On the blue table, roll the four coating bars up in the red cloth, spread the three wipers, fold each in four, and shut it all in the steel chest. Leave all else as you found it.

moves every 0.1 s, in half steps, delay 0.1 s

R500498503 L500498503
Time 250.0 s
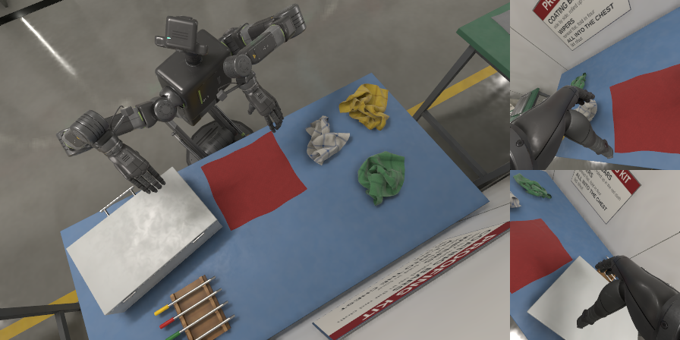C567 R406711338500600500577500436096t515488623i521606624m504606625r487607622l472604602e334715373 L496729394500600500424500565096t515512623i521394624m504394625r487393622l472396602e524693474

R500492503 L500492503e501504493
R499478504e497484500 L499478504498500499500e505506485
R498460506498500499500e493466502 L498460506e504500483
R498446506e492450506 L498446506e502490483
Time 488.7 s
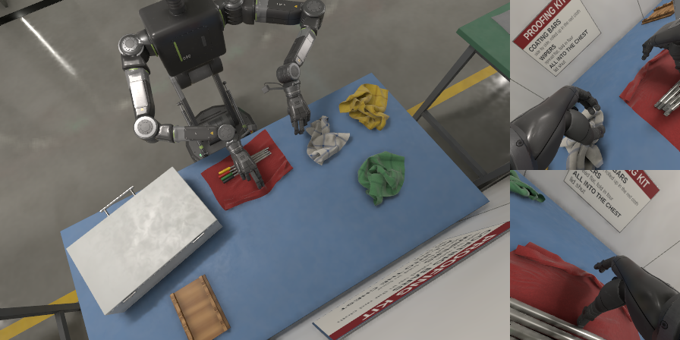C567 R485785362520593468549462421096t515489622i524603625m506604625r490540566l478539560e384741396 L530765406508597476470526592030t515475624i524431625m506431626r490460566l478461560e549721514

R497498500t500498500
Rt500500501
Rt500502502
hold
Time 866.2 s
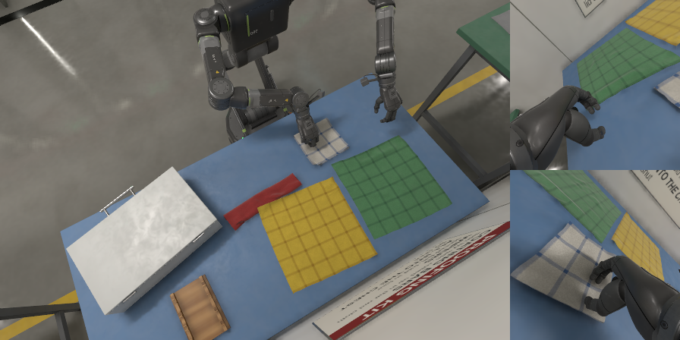C567 R544789408497600506548507413034t515523624i524571625m506571625r490541566l479539560e454723421 L620770421496600497453500588033t515477624i524429625m506429626r490460566l479461559e611698520

R459498499
R460498500
R460498500e464492496
R459498499e466492497
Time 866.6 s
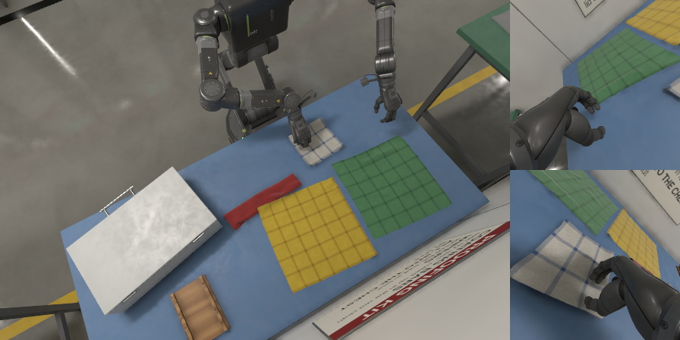C567 R536789407497600506548507413034t515523624i524571625m506571625r490541566l479539560e446723420 L620770421496600497453500588033t515477624i524429625m506429626r490460566l479461559e611698520

R459498499e464496498
R460498500e463498500
R460498500e463496500
R462498499
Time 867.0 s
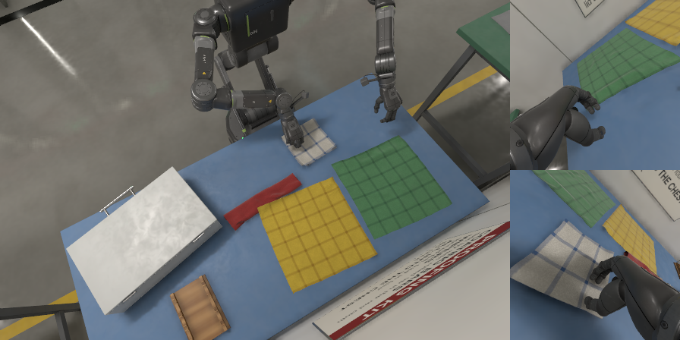C567 R528789407497600506548507412034t515523624i524571625m506571625r490541566l479539560e438722420 L620769421496600497453500588033t515477624i524429625m506429626r490460566l479461559e611698520

R474498499
hold
L499498502
hold
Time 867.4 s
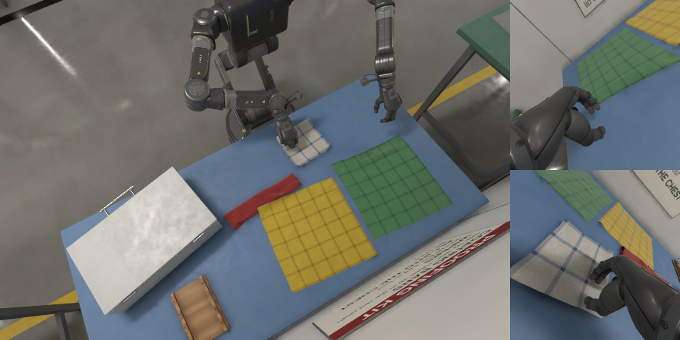C567 R524789407497600506548507413034t515523624i524571625m506571625r490541566l479539560e435722420 L619769421496600498453500588033t515477624i524429625m506429626r490460566l479461559e611698520

hold
hold
R494498500
R489500501
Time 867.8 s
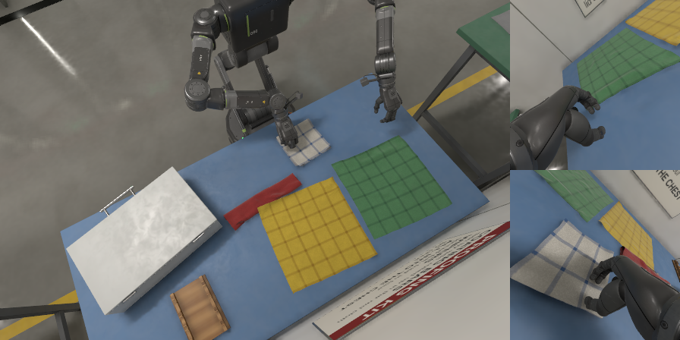C567 R524789407497600506548507413034t515523624i524571625m506571625r490541566l479539560e435722420 L620770421496600497453500588033t515477624i524429625m506429626r490460566l479461559e611698520

R484500500
R482502500
R467500495
R453500491
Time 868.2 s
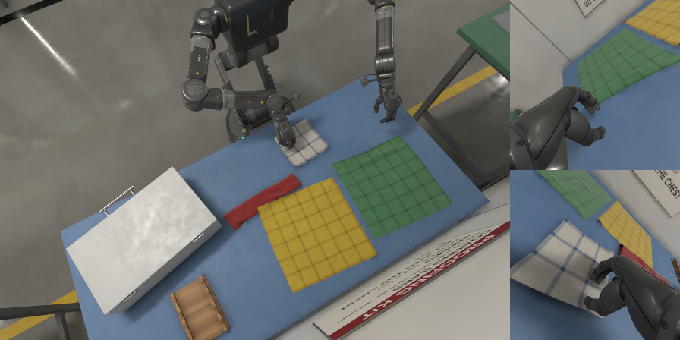C567 R520789406497600506548507413034t515523624i524571625m506571625r490541566l479539560e431722421 L620770421496600497453500588033t515477624i524429625m506429626r490460566l479461559e611698520

R442500487
R441500489
R441500489e448490511
R444500489
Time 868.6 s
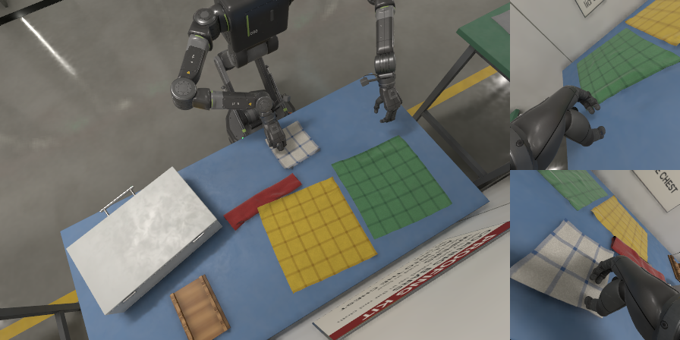C567 R508790404497600506548507413034t515523624i524571625m506571625r490541566l479539560e420721423 L619770421496600497453500588033t515477624i524429625m506429626r490460566l479461559e611698520

R444500489
R444500489
R442500487i499500500
R442500487
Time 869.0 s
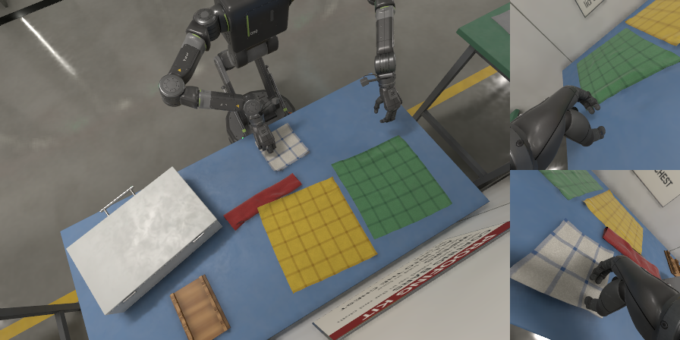C567 R497790401497600506548506413034t515523624i524571625m506571625r490541566l479539560e409720426 L619770421496600497453500588033t515477624i524429625m506429626r490460566l479461559e611698520

R442500487
R444500489m501501500
R443500490
R443500490
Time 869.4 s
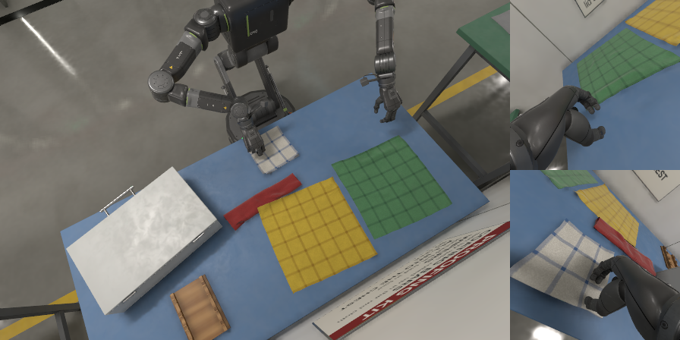C567 R486790398497600506548506413034t515522624i523571625m507571625r490541566l479539560e399719431 L619770421496600497453500588033t515477624i524429625m506429626r490460566l479461559e611698520

R444500489e459490526
R444500489i501501500
R442500487m499500500
R442500487
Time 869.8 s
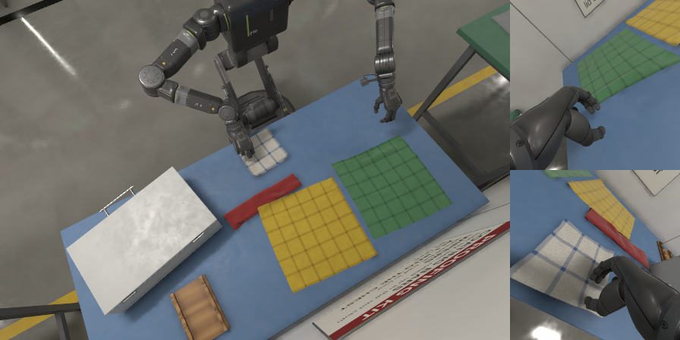C567 R474790395497600506548506413034t515522624i524571625m507572625r490541566l479539560e390718437 L619770421496600498453500588033t515477624i524429625m506429626r490460566l479461559e611698520

R444500489i500500501m499500501
R444500489
R442500487
R442500487
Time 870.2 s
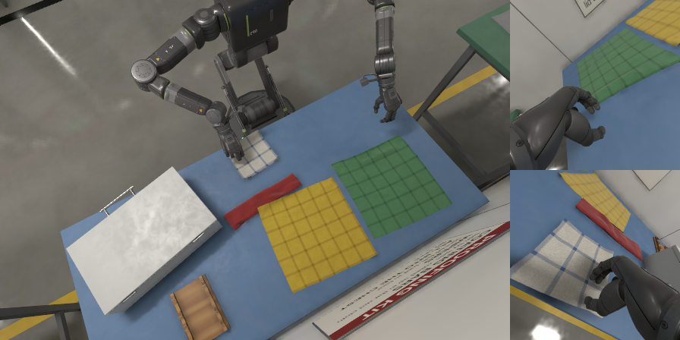C567 R463789393497600506548506413034t515522624i524571626m506571626r490541566l479539560e383717444 L619770421496600497453500588033t515477624i524429625m506429626r490460566l479461559e611698520

R442500487
R444500489
R444500489
R444500489
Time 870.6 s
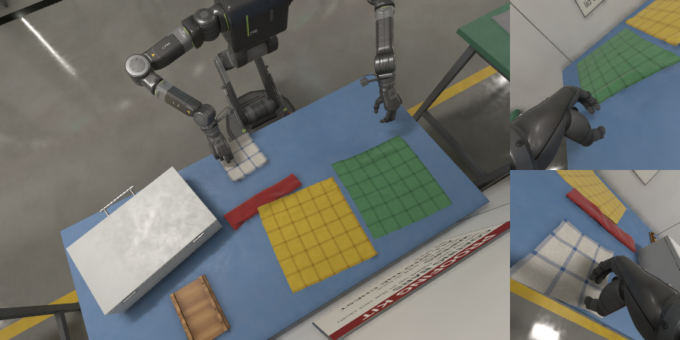C567 R451789390497600506548506413034t515522624i524571626m506571626r490541566l479539560e377717450 L619770421496600498453500588033t515477624i524429625m506429626r490460566l479461559e611698520

R442500487
R442500487i499501499m501500499
R442500487
R444500489
